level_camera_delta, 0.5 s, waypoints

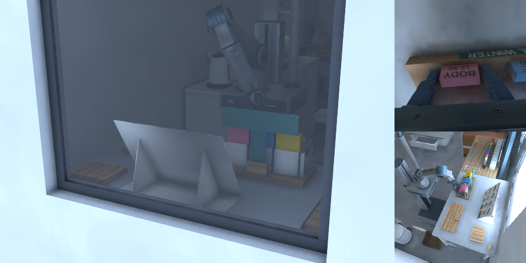R 206 681 1965, -13 96 -24, 88 0 -47, 65. Base. Camera 1507, 0 29 96, 100 1 0

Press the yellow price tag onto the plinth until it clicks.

R500481501500501500499 B500500500
